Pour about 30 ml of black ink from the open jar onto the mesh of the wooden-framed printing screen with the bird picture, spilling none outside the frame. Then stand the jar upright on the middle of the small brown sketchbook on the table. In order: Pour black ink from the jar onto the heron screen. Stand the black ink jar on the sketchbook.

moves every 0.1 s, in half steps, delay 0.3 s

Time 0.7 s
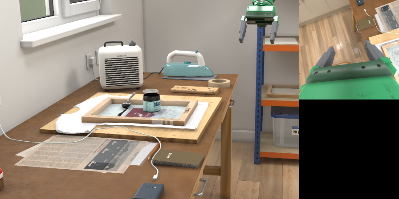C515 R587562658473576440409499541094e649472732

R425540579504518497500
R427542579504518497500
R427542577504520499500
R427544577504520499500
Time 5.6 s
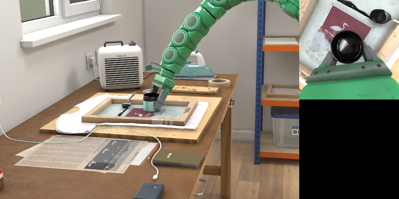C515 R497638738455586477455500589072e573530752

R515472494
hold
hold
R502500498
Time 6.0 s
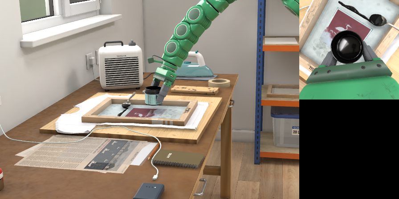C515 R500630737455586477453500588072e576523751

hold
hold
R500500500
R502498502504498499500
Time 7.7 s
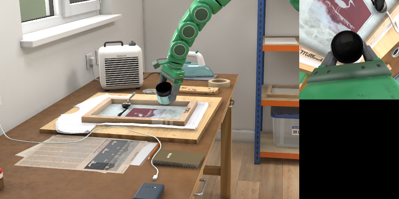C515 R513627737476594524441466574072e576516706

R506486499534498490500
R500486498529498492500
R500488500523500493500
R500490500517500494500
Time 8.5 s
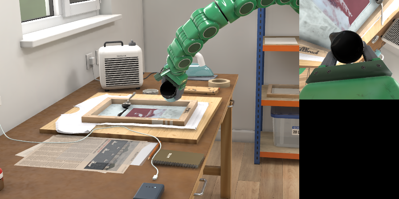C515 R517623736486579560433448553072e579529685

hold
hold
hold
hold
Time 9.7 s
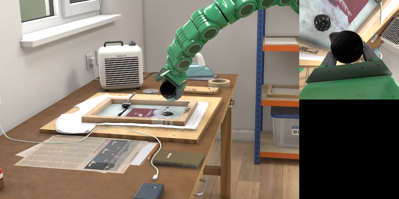C515 R517623736486578561434447553072e579529685

R500492498513500496500
R498490498513500496500
R500492500508502497500e493504493
hold
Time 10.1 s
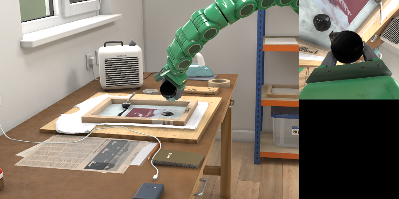C515 R517623736487577562433447552072e579529684

R500500500502500500500
hold
hold
hold
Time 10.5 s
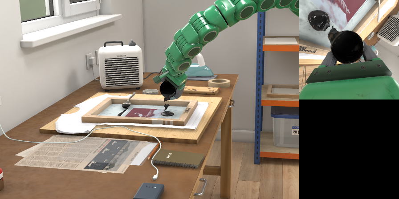C515 R517621736489573567432445549072e578531683

hold
hold
hold
hold
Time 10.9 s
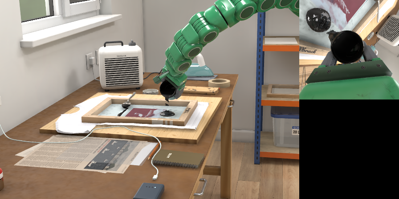C515 R517621736488573568432444548072e578531683

hold
hold
hold
hold
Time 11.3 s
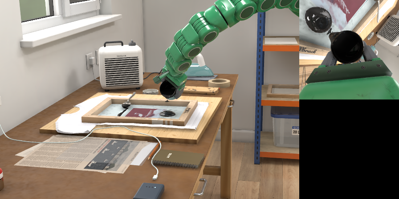C515 R517621736488573568432444548072e578531683

R502504500492500503500
R502508500481502506500
R502510500473502507500
R502510500466500510500
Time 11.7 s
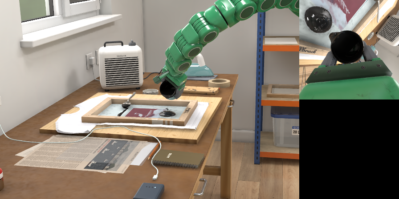C515 R517621736488573567432445549072e578530683

R500508500464500511500
R497502496464500513500
R499500496462500511500
R499494494462500511500
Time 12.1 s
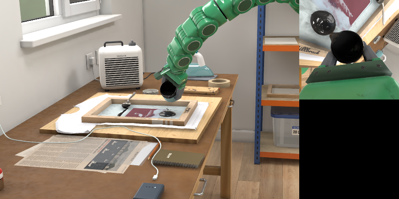C515 R517624736484585550436452560072e578522691

R501490492462500511500
R498480486464500513500
R500472468462500511500
R501466448462500511500
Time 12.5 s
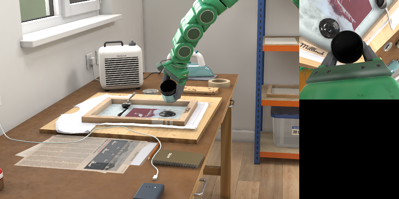C515 R517624735477593529439464571072e578513703

R501466430462500511500
R502472420464498511500
R504480408464496511500
R506484396464492509500
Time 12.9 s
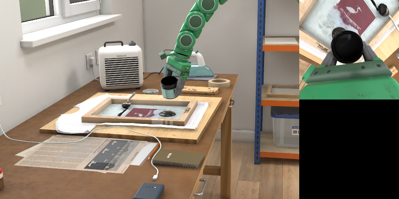C515 R517618726468595499442481579072e584503724

R509488386473488507500
R511492384483486504500e503516490
R511496384492482501500e494512465
R509500386496480501500e487508444
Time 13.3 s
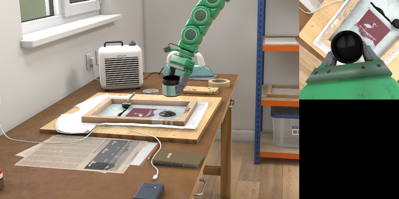C515 R518614706461589475440497580072e588504731

R511504386498480500500e484508433
R513506387498480500500e485510431
R513508387500480500500e485512427
R512512389500480500500e486514426
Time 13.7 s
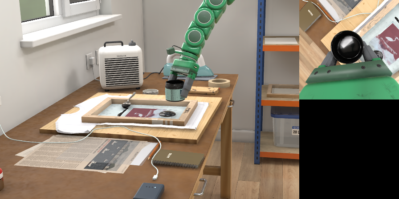C515 R520614681464587465430500572072e586506720

R513514387500482500500e486518424
R510516390500486500500e488520422
R507516398500490500500e490518422
R506514410500492502500e493518429
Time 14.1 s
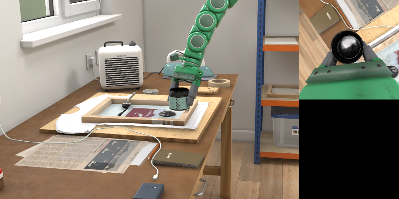C515 R523616656470587460421501561072e583509704

R505512430e495514443
R504510454e497510459
R503506476e499506480
Re499502494
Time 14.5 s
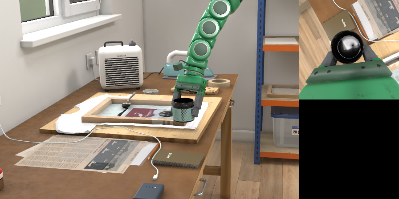C515 R525620636473587458416500555072e581513689

R502500500
hold
R500500498
R496502485
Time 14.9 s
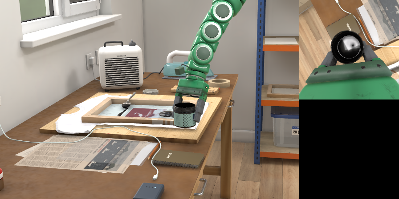C515 R525621631472586458416500555072e581513686

R492508469
R485518448500498500500
R479524431
R477534426498500502500
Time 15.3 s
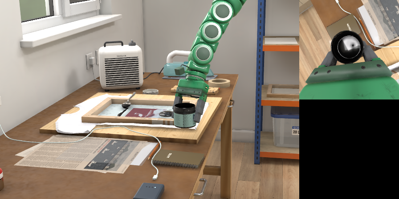C515 R524622629473587458416500555072e581515683

R479546431
R483550447
R489544464
R494536483
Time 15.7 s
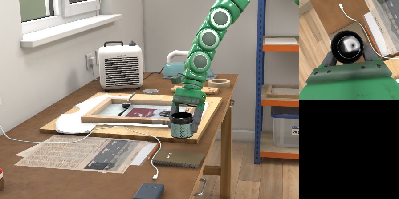C515 R521627617474587458416501554072e578521672

R497522492
hold
hold
hold
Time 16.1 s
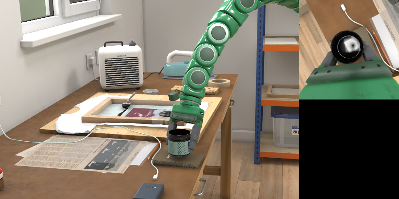C515 R519637608473587458416501554072e575530664

hold
R500500500
R500504500
R500506500
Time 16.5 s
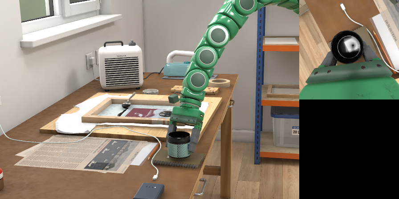C515 R518638608473586457416500554072e575531663

R500506500
R500508500
R502508500
R500498500
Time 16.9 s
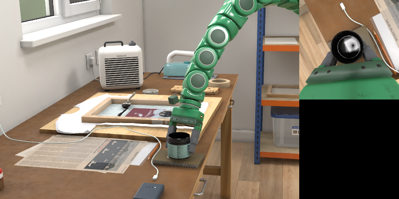C515 R518639608473586457416500554072e575532663

R502498500
hold
hold
hold
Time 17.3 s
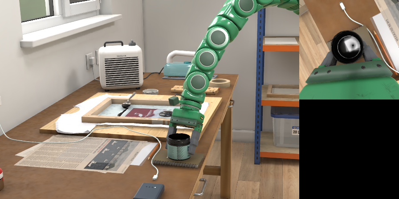C515 R518640608473586457416500554072e575533663

hold
R500500500500500500522
hold
hold
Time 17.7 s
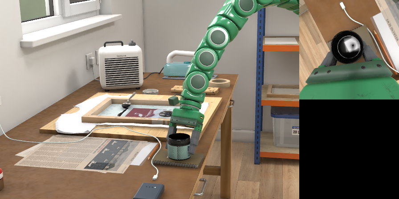C515 R518640608473586457416500554072e575533663

hold
R500498500
R503488506
R508472513
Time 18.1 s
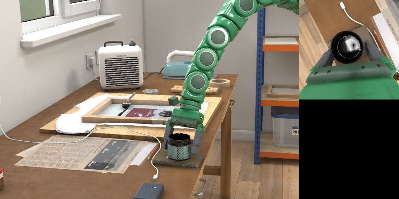C515 R518640608473586457416500554094e575533663

R513448522
R518426529
R520414533
R516410530
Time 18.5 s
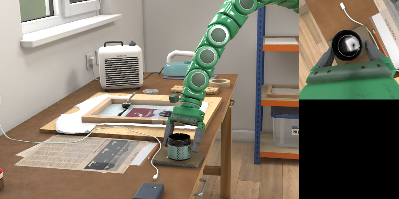C515 R519637609473586457416500554094e575530665

R513428524
R508450515
R503472508
R502490502
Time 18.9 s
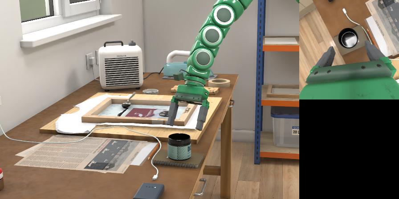C515 R524618616472586457416500554094e583512673

hold
hold
hold
hold
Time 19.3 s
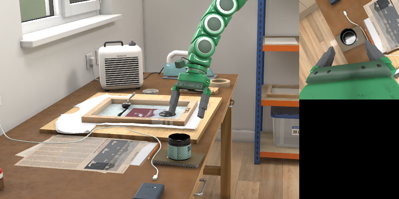C515 R524613618473586457416500554094e584509674

hold
hold
hold
hold
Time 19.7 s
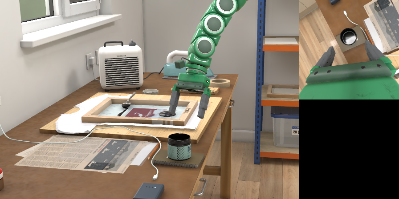C515 R524613618473586457416500554094e584509674

hold
hold
hold
hold
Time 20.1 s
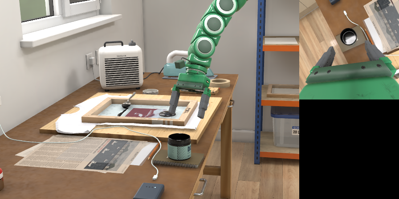C515 R524613618473586457416500554094e584509674

hold
hold
hold
hold
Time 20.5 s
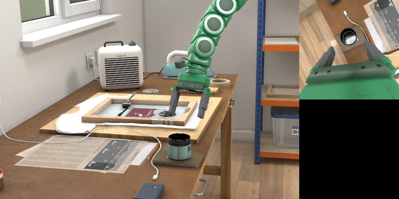C515 R524613618473586457416500554094e584509674

hold
hold
hold
hold
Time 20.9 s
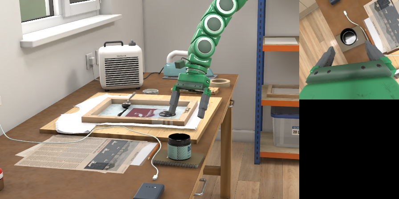C515 R524613618473586457416500554094e584509674

done
